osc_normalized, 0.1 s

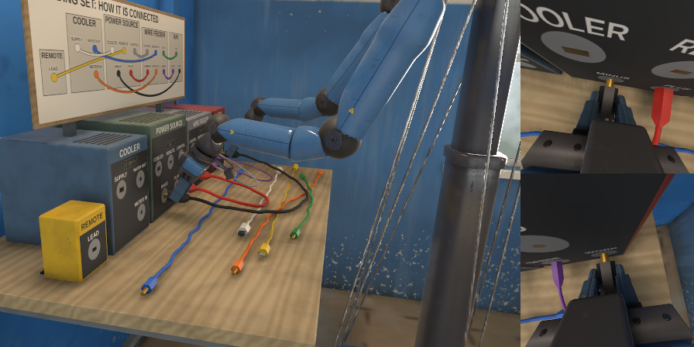R 635 -496 61, 51 0 -86, 0 -100 0, 29. L 638 79 61, 51 0 -86, -1 -100 0, 29. Base. Camera 235 1119 427, 16 -95 -26, -98 -18 5

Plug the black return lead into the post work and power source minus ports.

[0.043, 0.000, 0.003, 0.000, 0.000, 0.000, 0.99, 0.040, 0.000, 0.001, 0.000, 0.000, 0.000, 0.99, -0.002, 0.000, -0.001]
